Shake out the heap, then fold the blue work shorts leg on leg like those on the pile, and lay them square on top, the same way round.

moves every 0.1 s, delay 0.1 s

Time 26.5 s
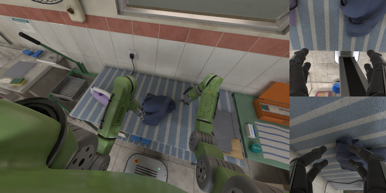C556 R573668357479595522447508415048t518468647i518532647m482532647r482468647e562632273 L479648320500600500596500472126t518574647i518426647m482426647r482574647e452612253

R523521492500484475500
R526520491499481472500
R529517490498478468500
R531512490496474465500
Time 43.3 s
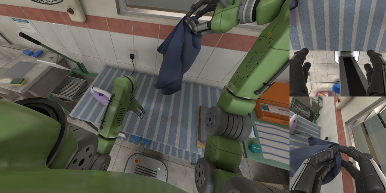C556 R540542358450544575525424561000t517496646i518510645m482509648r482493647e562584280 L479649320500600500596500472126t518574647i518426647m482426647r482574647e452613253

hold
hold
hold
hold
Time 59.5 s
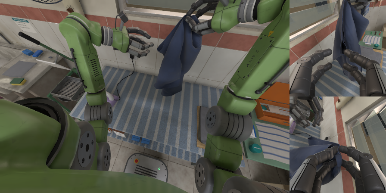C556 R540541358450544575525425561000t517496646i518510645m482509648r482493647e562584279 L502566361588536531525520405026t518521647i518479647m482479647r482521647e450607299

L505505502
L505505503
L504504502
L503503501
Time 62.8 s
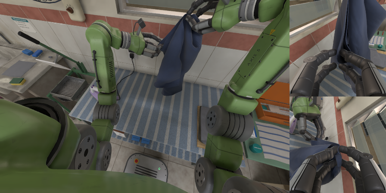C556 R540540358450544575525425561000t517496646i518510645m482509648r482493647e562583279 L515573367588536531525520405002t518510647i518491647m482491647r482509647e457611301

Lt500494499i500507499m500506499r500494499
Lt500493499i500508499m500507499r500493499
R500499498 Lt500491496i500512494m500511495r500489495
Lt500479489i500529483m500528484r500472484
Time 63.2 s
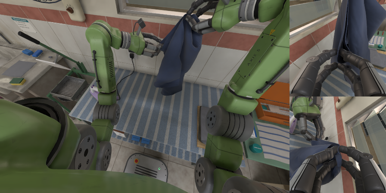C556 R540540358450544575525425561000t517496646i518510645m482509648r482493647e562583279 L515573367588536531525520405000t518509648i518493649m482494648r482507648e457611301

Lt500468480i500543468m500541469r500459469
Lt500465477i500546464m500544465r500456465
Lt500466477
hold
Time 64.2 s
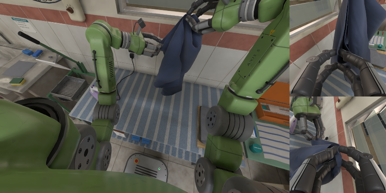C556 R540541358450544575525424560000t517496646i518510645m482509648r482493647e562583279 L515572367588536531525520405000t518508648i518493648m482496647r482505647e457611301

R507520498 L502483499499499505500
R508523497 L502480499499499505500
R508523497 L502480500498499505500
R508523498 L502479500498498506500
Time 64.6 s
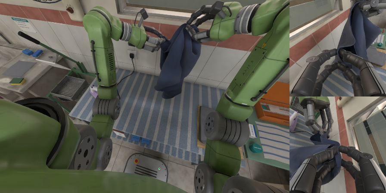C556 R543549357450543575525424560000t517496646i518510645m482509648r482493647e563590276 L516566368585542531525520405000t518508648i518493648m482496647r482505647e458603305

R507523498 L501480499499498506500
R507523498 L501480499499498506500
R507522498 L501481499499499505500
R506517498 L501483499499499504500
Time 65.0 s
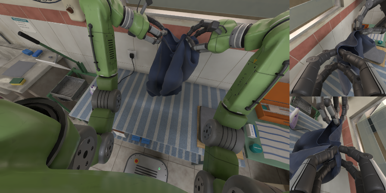C556 R546559357450543575525424560000t517496646i518510645m482509648r482493647e563597272 L516559368580550532525520405000t518508648i518493648m482496647r482505647e460593309

R504513498 L501488499499499503500
R502506498 L500493499
hold
hold
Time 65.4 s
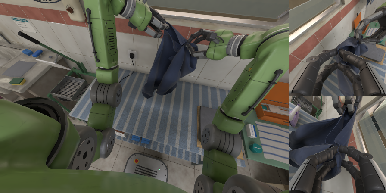C556 R548565357450543575525424560000t517496646i518510645m482509648r482493647e564602270 L517554368578554532525520405000t518508648i518493648m482496647r482505647e462586310

hold
hold
hold
hold
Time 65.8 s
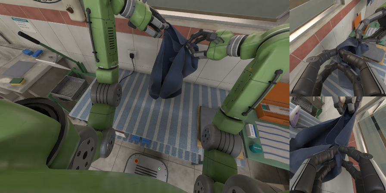C556 R548565357450543575525424560000t517496646i518510645m482509648r482493647e564602270 L517554369578554532525520405000t518508648i518493648m482496647r482505647e462586310

hold
R500500498t501529481i500462474m500456467r500541469
Rt501516488i500474484m500469479r500528481
Rt501491498i500502498m500499495r500499496
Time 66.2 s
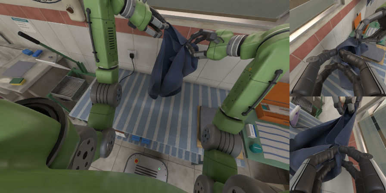C556 R548565357450543575525424560000t517496646i518510645m482509648r482493647e564602270 L517554369578554532525520405000t518508648i518493648m482496647r482505647e462586310

Rt501474501i500522502m500522499r500476500
R499499499t501471501i500528503m500527500r500472501
Rt501476501m500528500r500470501
Rt500490500i500512500m500513500r500485500
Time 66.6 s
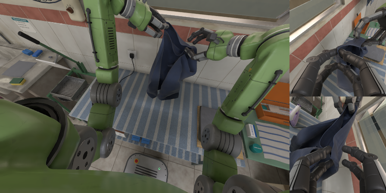C556 R548565357450543575525424560033t518474647i518523646m482523646r482477646e564602270 L517554369578554532525520405000t518508648i518493648m482496647r482505647e462586310

Rt500499500i500503500m500503500r500496500
Rr500502500 L499498498
Rr500503500
hold
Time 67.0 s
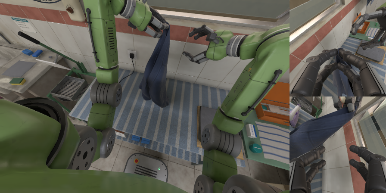C556 R548565357450543575525424560054t518465647i518535647m482535647r482463646e564602270 L517554369578554532525520405000t518507648i518493648m482496647r482505647e462586310

Rr500502500
hold
hold
R500499498
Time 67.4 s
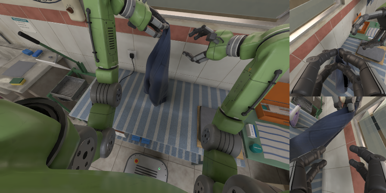C556 R548565357450543575525424560053t518466647i518534647m482535647r482465646e564602270 L517554369578554532525520405000t518507648i518493648m482496647r482505647e462586310

hold
R500499497
hold
hold
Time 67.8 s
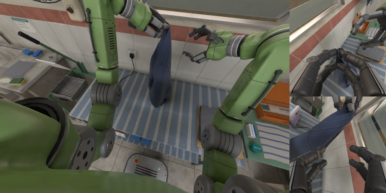C556 R548565357450543575525425560053t518466647i518534647m482535647r482466646e564602270 L517554369578554532525520405000t518507648i518493648m482496647r482505647e462586310

hold
R504498494
R509497489
R515495482
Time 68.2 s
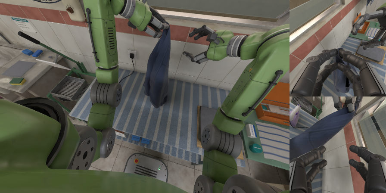C556 R548565356450543575525425560053t518466647i518534647m482535647r482466646e564602269 L517554369578554532525520405000t518507648i518493648m482496647r482505647e462586310

R519494478
R521493476
R522493476
R521493476
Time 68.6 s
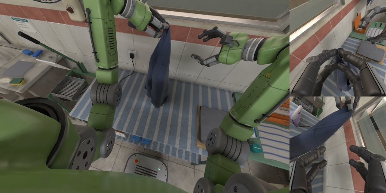C556 R555563349450543575526424560053t518466647i518534647m482535647r482466646e567601265 L517554369578554532525520405000t518507648i518493648m482496647r482505647e462586310

R521493477
R521494477
R521494477
R520493476
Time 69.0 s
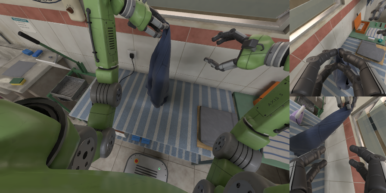C556 R564560339450543575525424560053t518466647i518534647m482535647r482466646e571599260 L517554369578554532525520405000t518507648i518493648m482496647r482505647e462586310

R520493477
R516494481
R512496486
R506498492
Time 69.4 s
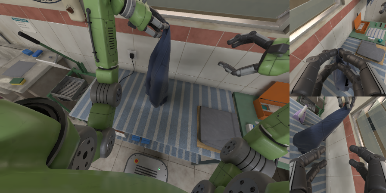C556 R572558331450543575526424560053t518466647i518534647m482535647r482466646e574596255 L517554369578554532525520405000t518507648i518493648m482496647r482505647e462586311

hold
hold
hold
hold
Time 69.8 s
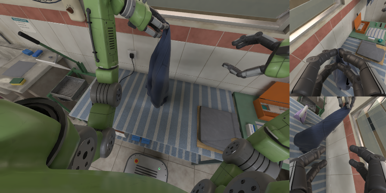C556 R574557329450543575525424560053t518466647i518534647m482535647r482466646e575596254 L517554369578554532525520405000t518507648i518493648m482496647r482505647e462586311

R499499498
R499499498
R498499498
hold
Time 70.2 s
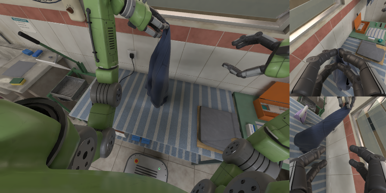C556 R574557329450543575525425560053t518466647i518534647m482535647r482466646e575596254 L517554369578554532525520405000t518507648i518493648m482496647r482505647e462586311

hold
hold
hold
hold
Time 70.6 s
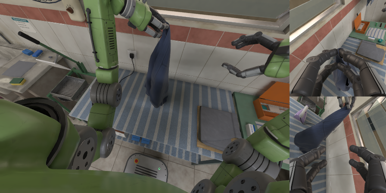C556 R574557329450543575525425560053t518466647i518534647m482535647r482466646e575596254 L517554369578554532525520405000t518507648i518493648m482496647r482505647e462586310

hold
hold
hold
hold
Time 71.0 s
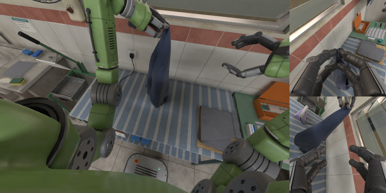C556 R574557329450543575525425560053t518466647i518534647m482535647r482466646e575596254 L517554369578554532525520405000t518507648i518493648m482496647r482505647e462586311

hold
hold
hold
hold
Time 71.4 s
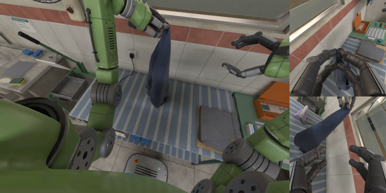C556 R574557329450543575525425560053t518466647i518534647m482535647r482466646e575596254 L517554369578554532525520405000t518507648i518493648m482496647r482505647e462586310

hold
hold
hold
hold
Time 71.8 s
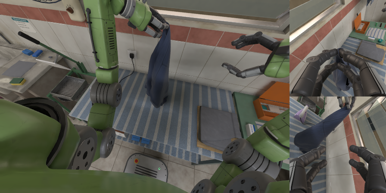C556 R574557329450543575525425560053t518466647i518534647m482535647r482466646e575596254 L517554369578554532525520405000t518507648i518493648m482496647r482505647e462586310

hold
hold
hold
hold
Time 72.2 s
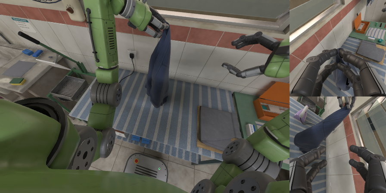C556 R574557329450543575525425560053t518466647i518534647m482535647r482466646e575596254 L517554369578554532525520405000t518507648i518493648m482496647r482505647e462586310

hold
hold
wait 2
R498505500499501502500 L498496500501497500500
R496511503499502504500 L498493502501494500500
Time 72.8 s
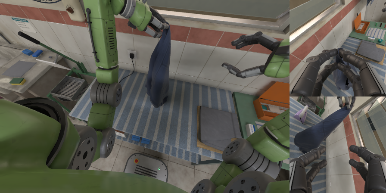C556 R574557329450543575526425560053t518466647i518534647m482535647r482466646e575596254 L517554369578554532526520405000t518507648i518493648m482496647r482505647e462586310

R494517505498503508500 L497489505500490500500
R492522507497504510500 L497487507500487499500
R490524507497504511500 L496485507500486499500
R489524507497504511500 L496485507500485500500
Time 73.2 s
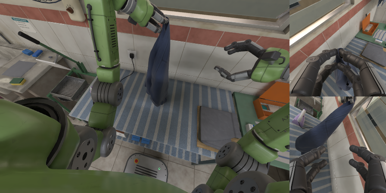C556 R571565332449540576537430562053t518466647i518534647m482535647r482466646e572602253 L516550372572554544539520410000t518507648i518493648m482496647r482505647e463585311

R488523507497505511500 L496486507500485500500
R487523507497505511500 L497487507501485500500
R486522506497504512500 L497488507501485500500
R486522505497504512500 L497487507501485500500
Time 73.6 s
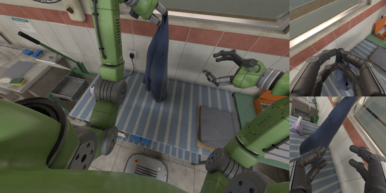C556 R566575336448535578551440561053t518466647i518534647m482535647r482466646e566610249 L514545376561554557557520420000t518507648i518493648m482496647r482505647e467581311

R486521504497505511500 L497489507500485499500
R485520504497505511500 L497489507500486499500
R483519503497504511500 L497490507501486499500
R483519502497504511500e492507492 L496490507502485500500e516499504
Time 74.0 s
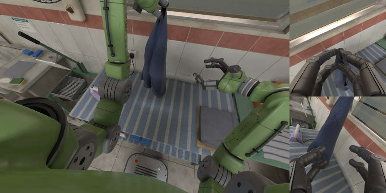C556 R560584338448530580565452560053t518466647i518534647m482535647r482466646e560617244 L513540380549554569572520433000t518507648i518493648m482496647r482505647e472578311

R483518501497504511500 L497492506503485499500
R482518502498505511500 L497491506503486499500
R480517502498505511500 L497491506504486499500
R479517502497504511500 L497492506504486499500
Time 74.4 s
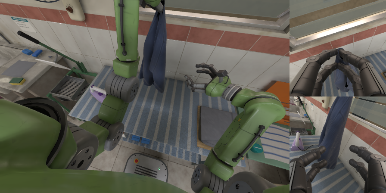C556 R553590340449525582575465557053t518466647i518534647m482535647r482466646e553621238 L511536384534552579584521450000t518507647i518493648m482496647r482505647e478577311

R478517502497504511500 L497493506504485499500
R478516502497504511500 L497493506503485498500
R477515502497504511500 L498493506503486498500
R500500499500500500500 L499499499500500500500
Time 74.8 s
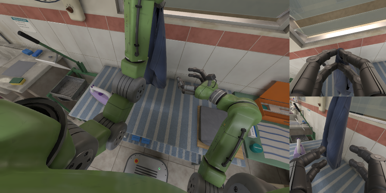C556 R547595341450522584580476554053t518466647i518534647m482535647r482466646e549625231 L511535387522548585591522464000t518507647i518493648m482496647r482505647e484577312

hold
hold
hold
hold
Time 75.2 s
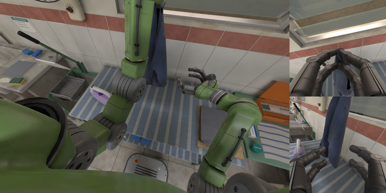C556 R547595341450522584580476554053t518466647i518534647m482535647r482466646e549625231 L511535387522549585591522464000t518507647i518493648m482496647r482505647e484577311

hold
hold
hold
hold
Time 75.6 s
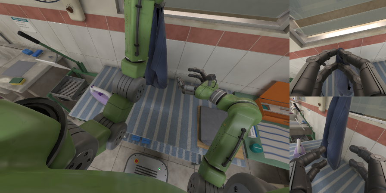C556 R547595341450522584580476554053t518466647i518534647m482535647r482466646e549625231 L511535387522549585591522464000t518507647i518493648m482496647r482505647e484577312

hold
hold
hold
hold
